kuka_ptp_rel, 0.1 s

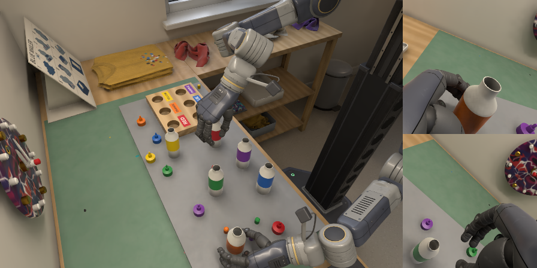R joints 14 69 -66 88 36 -90 52, 556 -4 220, -1 0 -100, 99 14 -1, 24, tips 15 27 124, 24 66 125, 6 66 125, -10 40 66, -21 39 60. L joints 41 22 -32 67 71 -44 2, 617 203 57, 30 -81 -49, -94 -35 0, 57, tips 15 -11 124, 24 -83 125, 6 -83 125, -10 -40 66, -22 -39 60. Torso joints 630. Base. Camera 804 423 731, -31 -63 -71, -89 45 -1

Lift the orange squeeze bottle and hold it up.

R: PTP_REL {A1 -4.28, A2 0.99, A3 0.43, A4 -5.77, A5 -0.47, A6 2.41, A7 -0.64}
R: GRIP(21.0)
R: SET_thumb({thumb_x -0.5, thumb_y -2.1, thumb_z 0.5})
R: SET_index({index_x 0.5, index_y 1.0, index_z 0.5})
R: SET_middle({middle_x 0.0, middle_y 0.9, middle_z 0.5})
L: PTP_REL {A1 -0.01, A2 -0.05, A3 0.01, A4 -0.06, A5 0.08, A6 0.04, A7 -0.14}
L: GRIP(58.1)
